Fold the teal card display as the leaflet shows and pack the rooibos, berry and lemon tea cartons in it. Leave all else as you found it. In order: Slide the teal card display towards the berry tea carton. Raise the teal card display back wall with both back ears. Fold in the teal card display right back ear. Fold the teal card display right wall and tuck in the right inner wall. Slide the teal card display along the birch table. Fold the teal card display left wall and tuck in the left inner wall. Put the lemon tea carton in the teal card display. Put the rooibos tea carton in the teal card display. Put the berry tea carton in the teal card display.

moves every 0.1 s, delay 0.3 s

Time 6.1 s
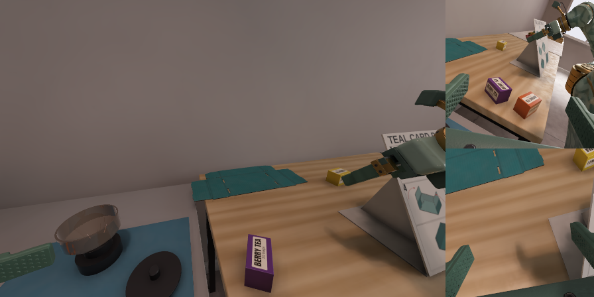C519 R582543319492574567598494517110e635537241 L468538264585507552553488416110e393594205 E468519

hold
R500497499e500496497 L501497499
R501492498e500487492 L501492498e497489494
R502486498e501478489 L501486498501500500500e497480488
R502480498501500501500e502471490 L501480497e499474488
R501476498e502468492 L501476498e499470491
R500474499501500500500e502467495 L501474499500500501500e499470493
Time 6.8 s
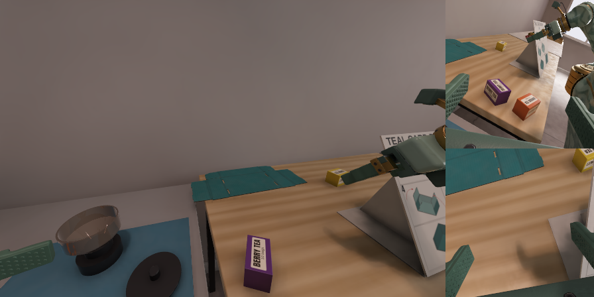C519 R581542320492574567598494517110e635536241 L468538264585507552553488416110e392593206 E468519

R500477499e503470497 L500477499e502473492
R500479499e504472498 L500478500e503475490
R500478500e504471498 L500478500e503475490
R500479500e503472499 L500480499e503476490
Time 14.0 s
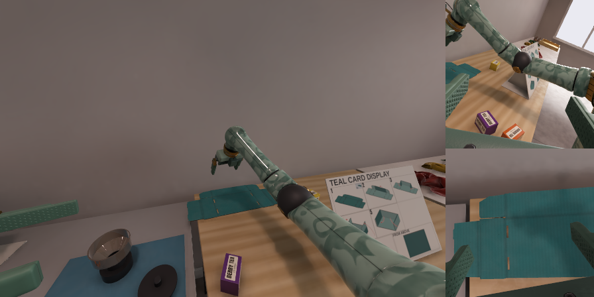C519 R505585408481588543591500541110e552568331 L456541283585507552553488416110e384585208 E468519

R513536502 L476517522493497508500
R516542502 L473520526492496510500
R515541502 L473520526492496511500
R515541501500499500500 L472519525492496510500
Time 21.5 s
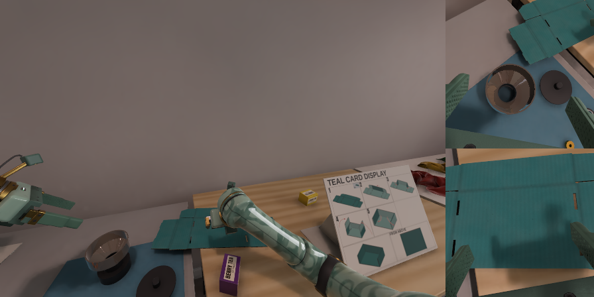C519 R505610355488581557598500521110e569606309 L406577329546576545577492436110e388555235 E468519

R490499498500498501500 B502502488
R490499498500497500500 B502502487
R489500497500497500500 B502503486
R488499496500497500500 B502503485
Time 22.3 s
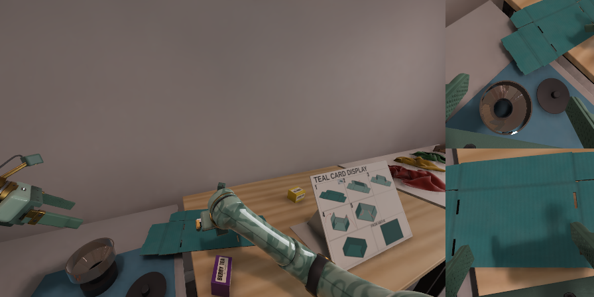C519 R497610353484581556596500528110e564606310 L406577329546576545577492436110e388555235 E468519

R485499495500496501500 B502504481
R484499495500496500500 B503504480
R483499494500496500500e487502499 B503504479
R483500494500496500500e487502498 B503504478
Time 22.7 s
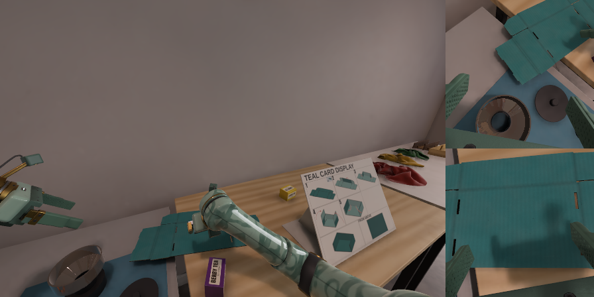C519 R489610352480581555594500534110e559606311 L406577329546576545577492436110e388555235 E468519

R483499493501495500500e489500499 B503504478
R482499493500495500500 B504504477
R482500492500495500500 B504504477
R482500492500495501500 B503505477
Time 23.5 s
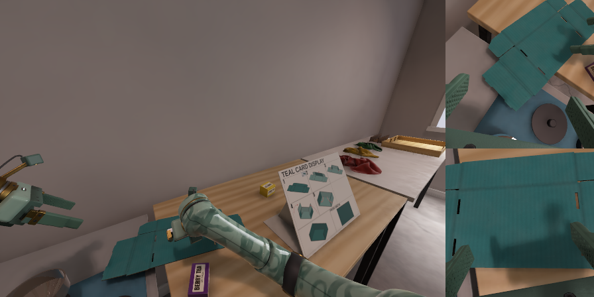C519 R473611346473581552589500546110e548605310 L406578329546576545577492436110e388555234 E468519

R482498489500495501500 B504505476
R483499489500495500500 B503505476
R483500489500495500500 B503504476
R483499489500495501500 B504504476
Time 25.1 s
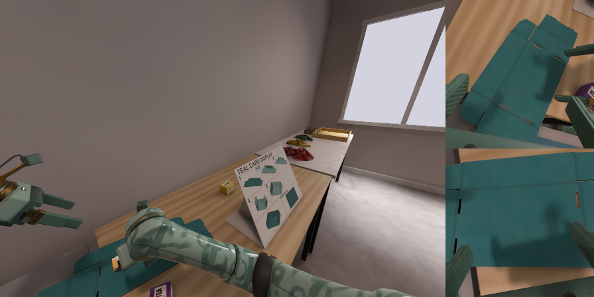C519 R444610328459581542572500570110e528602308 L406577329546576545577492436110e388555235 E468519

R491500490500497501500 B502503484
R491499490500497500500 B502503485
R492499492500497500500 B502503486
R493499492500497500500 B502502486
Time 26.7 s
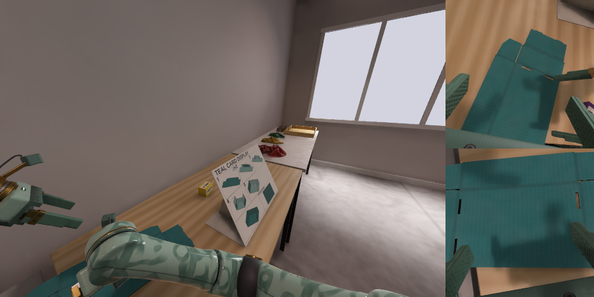C519 R431610315454581535561500579110e520600304 L406577329546576545577492436110e388555234 E468519

hold
hold
E501501
E516510
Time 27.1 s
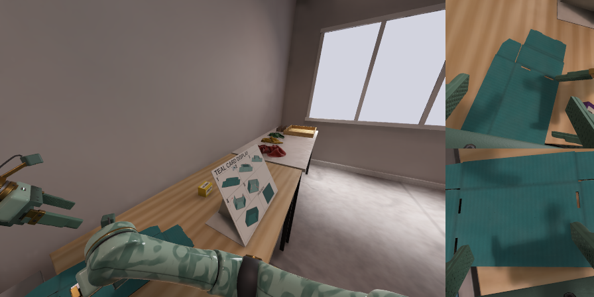C519 R431610315454581535560500580110e520600304 L406577329546576545577492436110e388555234 E468519

E545527
E578547
E605562
E616569
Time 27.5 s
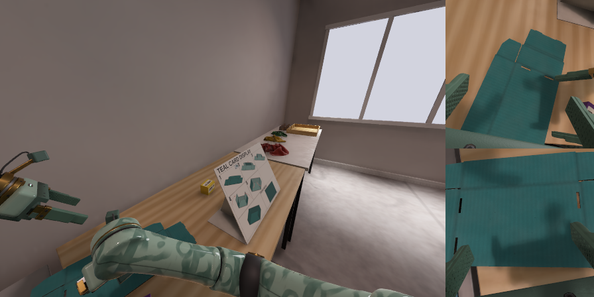C519 R432610316454581536561500579110e521599304 L407577330547576545576492435110e388555236 E469519

E609565
E584551
E549530
hold
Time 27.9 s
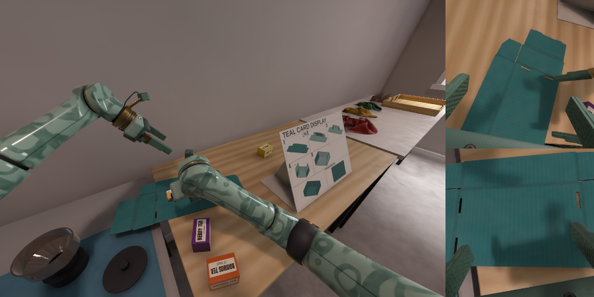C535 R480603339475581552590500544110e554593289 L464570362562576519539492408110e405548287 E495535

hold
hold
hold
hold
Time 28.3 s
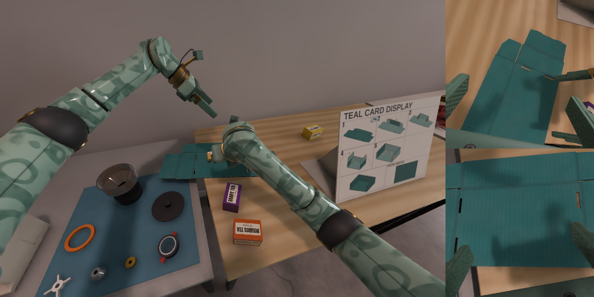C543 R506600342487581557597500522110e567589277 L495567369565576505518492402110e421545308 E508543

hold
R507493490503499501500 L503521501500498500500
R513487480506499501500 L506544503500497500500
R516486477507498501500 L508552504500496500500
R514487479507498501500 L507547504500496500500
R509492487504499501500 L504528502
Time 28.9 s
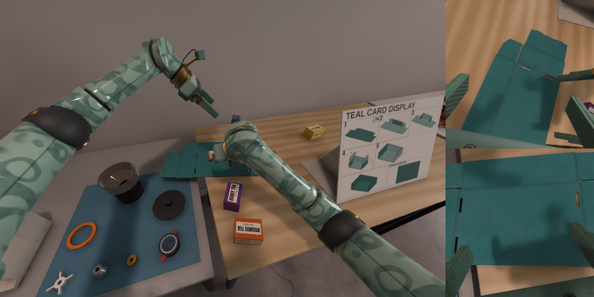C543 R508599341486580558597500522110e569590276 L496571369564576506518492402110e421547308 E509543

R503497495 L501509500
hold
hold
hold
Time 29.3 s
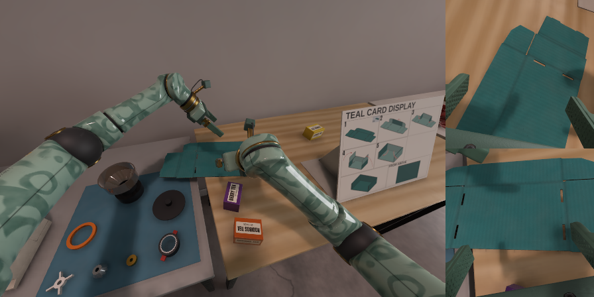C543 R513594332483574565597500525110e576594271 L499590371564576508522491403110e423557307 E509543

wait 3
L500499499
hold
hold
R493510507496499499464 L501514503500501500500
R485521515492498498460 L503529506500503500500
R482526518490498497460 L503535507499504500500
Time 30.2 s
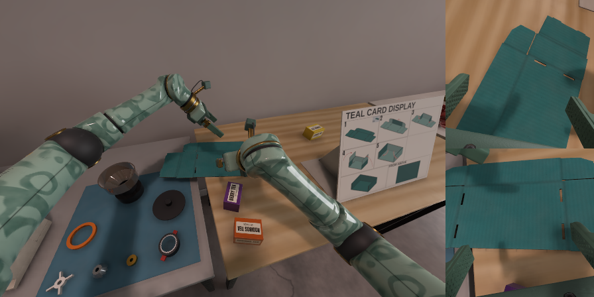C543 R513594332484574565597500524110e576594271 L499590371564576508523492403110e422557307 E509543

R483525517490498497460 L503533507500503500500
R484524516491498498460 L503531505501503500500
R486523515492498498469 L503529504
R490522510495499498500 L502525503500501500500
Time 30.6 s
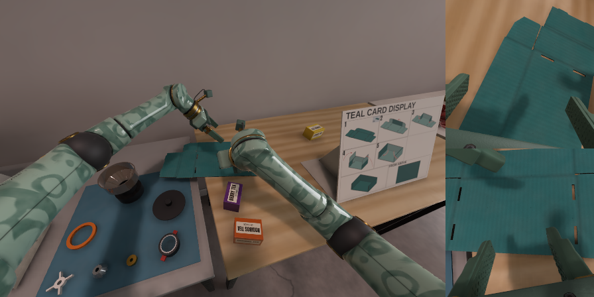C543 R508601338485581556596500526058e571591274 L500600373564576505519491402110e427560307 E509543

R494520505498499499500 L500520501
R498517501499500500500 L500514499
R499512499e498506495 L500511498
R500509499 L500509498
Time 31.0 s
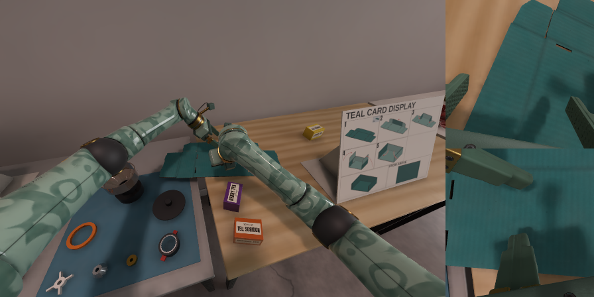C543 R502612344487588546596499529000e564588278 L501613375565576503515491402110e435565307 E509543

R500507500 L500507499
R500505500
hold
hold
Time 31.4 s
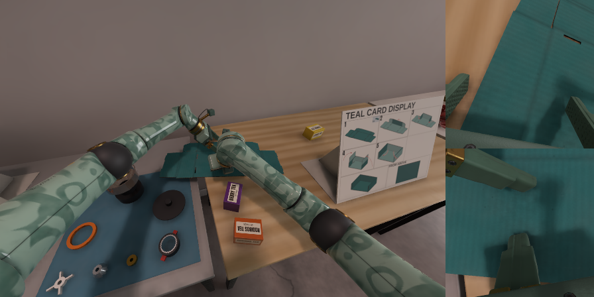C543 R501618345487588545596500529000e563590276 L501619374565576503515491402110e436567307 E509543

R500507500 L500502496
R500509500 L500501492
L500500490
L500500491
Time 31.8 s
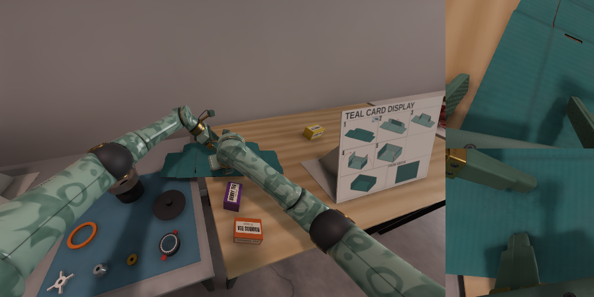C543 R501619345487588546596500529000e563590277 L501619375565576504515492401110e436567307 E509543

L501499493
R501509501499500500500 L501497493
R501509501 L502494493
L502491493
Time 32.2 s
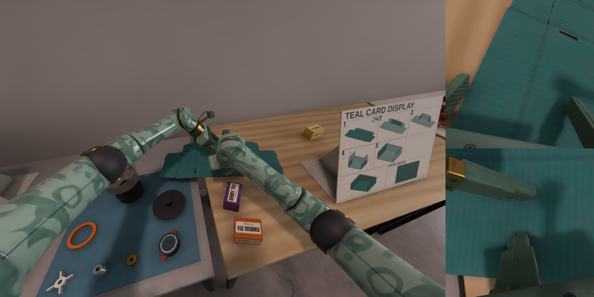C543 R501619345487588546596500529000e563590277 L501619372565576505516493402110e431569306 E509543

L502489491
L502488490
L503489489
L503491490
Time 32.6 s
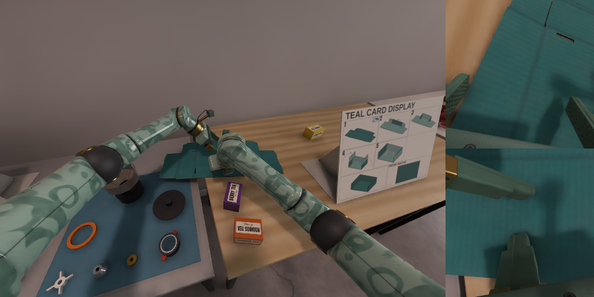C543 R501618344486588545596500529000e563590276 L500617371564576506516494402110e429568306 E509543

L503498497
L503506504
L503513508
L501518509
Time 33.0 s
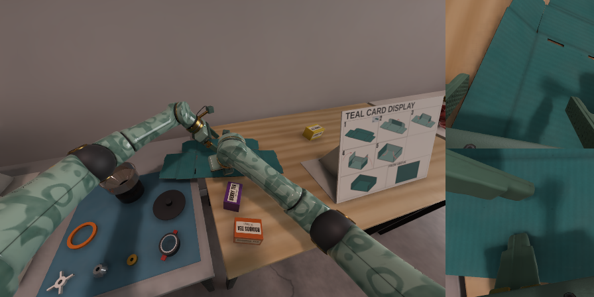C543 R501619344486588545596500529000e563590276 L500612370564576506517494402110e426567306 E509543

L500513501
L499505493
L499498493
L500495494
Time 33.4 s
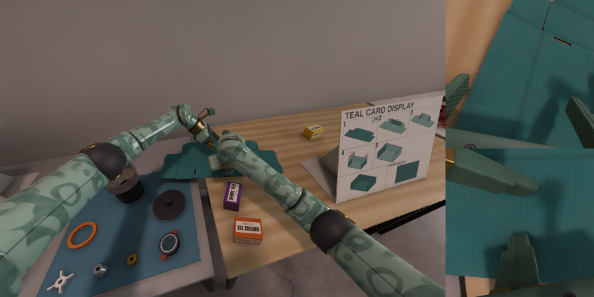C543 R501619345486588545596500529000e563590277 L501616372565576504515492402110e433567307 E509543

L501492493
L501491492
L500490491
L500490489
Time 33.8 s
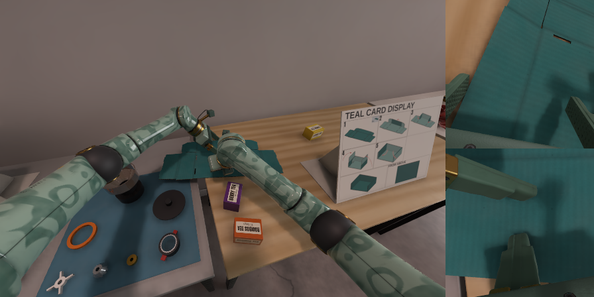C543 R501619344486588545596500529000e563590276 L501617371565576505515493401110e430568306 E509543

L500490488
L500491487
L500493486
L500494486498501500481e491503497
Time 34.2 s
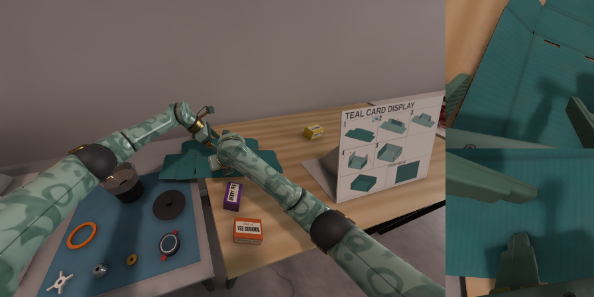C543 R501619344486588545596501529000e563590277 L501612369565576505515493401110e426567306 E509543

L498497487497502500500
L497500490497503500460
L497502491498505500500
L498504491498505500460
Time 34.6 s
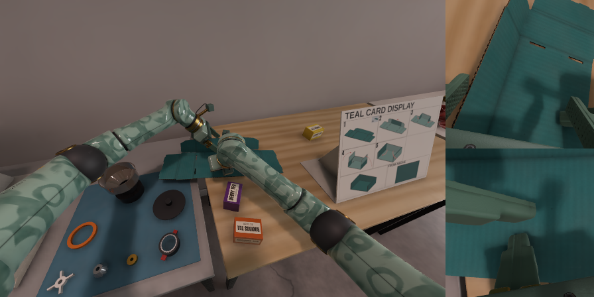C543 R501619345486588545596500529000e563590277 L501608365565576505515493401110e421567305 E509543

L498506490498505500464
L499507491499505501463
L499507492499505501500
L500507493499504500500
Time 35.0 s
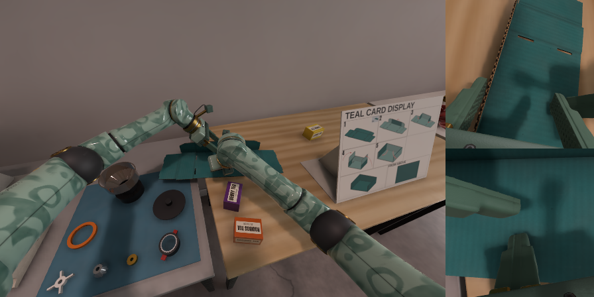C543 R501618345486588545596500529000e563590277 L500607360565576500509492401071e419567304 E509543

L500506496
hold
hold
R502510501500498499500 L491496509499499500534
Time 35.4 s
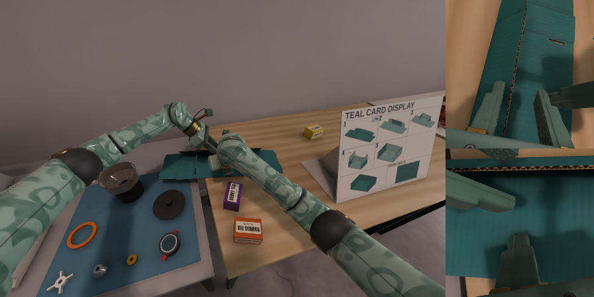C543 R501618345486588545596500529000e563590277 L499609357565576496502492400034e418568304 E509543

R502511499500497499500 L481491518499497500540
L473494521499498501540
L469501519500499501540
L465507514501499500536
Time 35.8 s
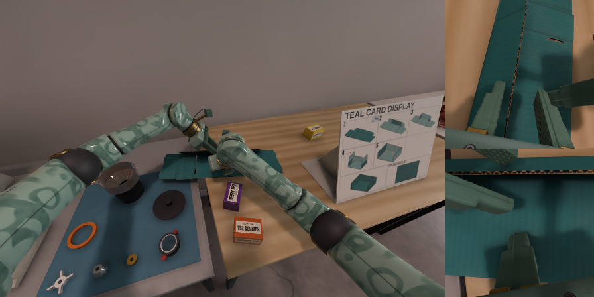C543 R501618345486588545596500530000e563590277 L499610357565576495502492400034e418568304 E509543

L461509510
L460509505501500500500
R503511499 L460508501502500501500
L462507497
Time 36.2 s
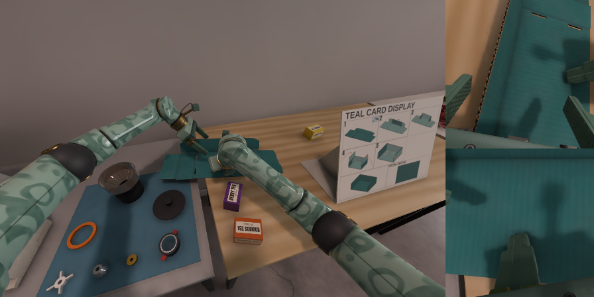C543 R501618344485587546595500532000e564591276 L487608365565576497504492400104e415565303 E509543

R503511499498500499500 L467506493501500500500
L477504486
L487502479
L495501476
